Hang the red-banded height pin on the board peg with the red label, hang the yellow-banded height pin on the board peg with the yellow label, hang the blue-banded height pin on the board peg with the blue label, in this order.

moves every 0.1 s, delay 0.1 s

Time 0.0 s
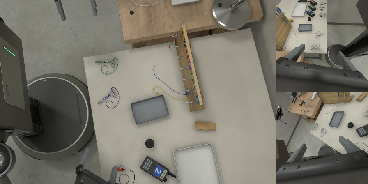C579 R468770245515563577574544450110e409729151 L446768372516568428401515493110e393739465

hold
R502501507500501502500
R507503517501503504500
R512505530501506507500
R516507540500507509500
R518509547499508511500
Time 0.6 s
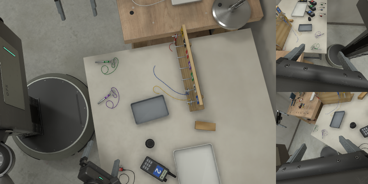C579 R471771253515563576569549446110e416731152 L446768371516568428401515493110e393739465

R520510550498509511500
R521510551496509510500
R521509552495509510488e575507547
R520510551493509509500e571502555
R521510551492509508476e567497562
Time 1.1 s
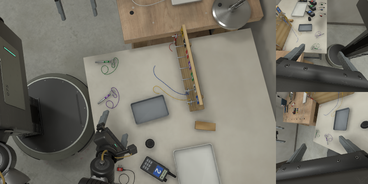C579 R481776278513570571550557435110e451739168 L446768371516568428401515493110e393739465

R520510550490508505500
R521511550489508504482
R521510550488508502500e546480573
R521510549488508500489e536469573
R522510549487508498500e528458575
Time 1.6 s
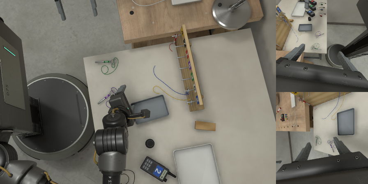C579 R491781303515582555536548420068e479736201 L446768372516568428401515493110e393739465

R522510549487509496489e521460577
R523509549487509493500e514463582
R523509549488508490488e505464584
R525509548489508488500e498473583
R525508549489507486489e490476585
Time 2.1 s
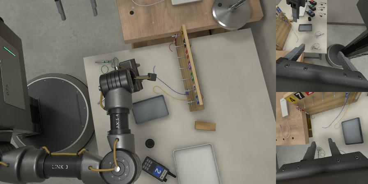C579 R502786327530589534527526407041e488717240 L446768372516568428401515493110e393739465

R525507548490507484500e484483583
R524506547492506482500e480493579
R523505546494506481500e478504572
R522505544496504481500e476509565
R521505539497503482500e476513556
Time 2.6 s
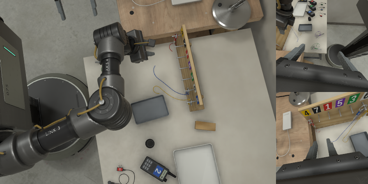C579 R513790351557581517521506402030e480711279 L446768372516568428401515493110e393739465

R518504533498502484500
R512502522499502489500
R505501510500501494500
hold
hold
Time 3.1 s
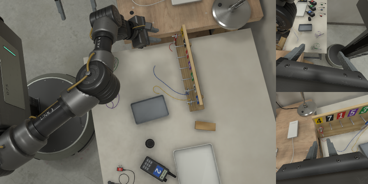C579 R519791363572569513518500402030e471717299 L446768372516568428401515493110e393739465

R501500499
R502502500
R509509502
R517517503
R526526504e504531499
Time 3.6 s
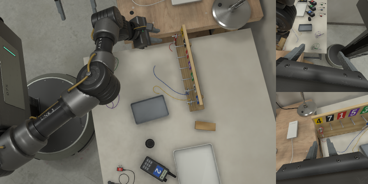C579 R521793363572569513518500402030e471718299 L446768372516568428401515493110e393739465

R530529505e504539499
R530530504e503540501
R526525504501500500500
R521521504
R518517503e496523504
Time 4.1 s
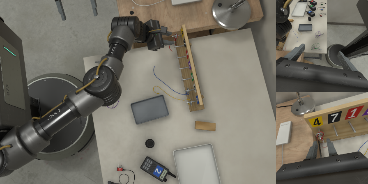C579 R535806365571569513518500402030e472734300 L446768372516568428401515493110e393739465

R516514503
R513512502
R508507501
hold
hold
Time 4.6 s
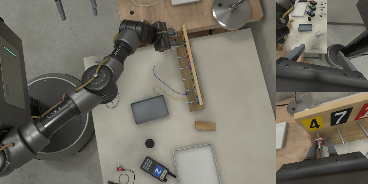C579 R541812366571569513518500402030e469742303 L446768372516568428401515493110e393739465

R499500500500500499469
hold
R500500500500500500500
hold
hold
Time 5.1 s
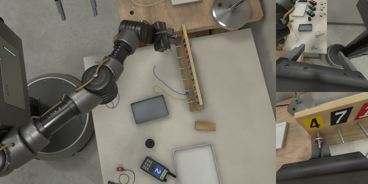C579 R541812366572568513518500402007e469742303 L446768372516568428401515493110e393739465

hold
hold
hold
hold
hold
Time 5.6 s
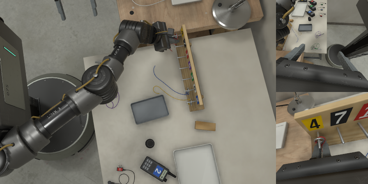C579 R541812366572569513518500402007e469742303 L446768372516568428401515493110e393739465

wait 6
R500500500
hold
hold
hold
hold
R497497499
R494494497
R487494496
R481496494
R476497491
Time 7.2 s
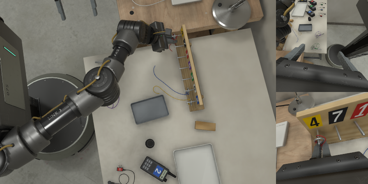C579 R537811365572568514518500402007e471740301 L446768372516568428401515493110e393739465

R478498483
R487499471
R499499459
R507500454
R510500456
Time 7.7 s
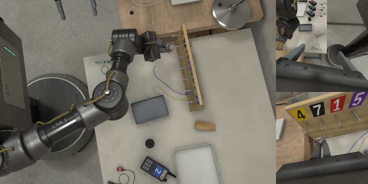C579 R531810353572568514518500402007e479736289 L446768372516568428401515493110e393739465

R513501469
R515501482
R510501493
hold
hold
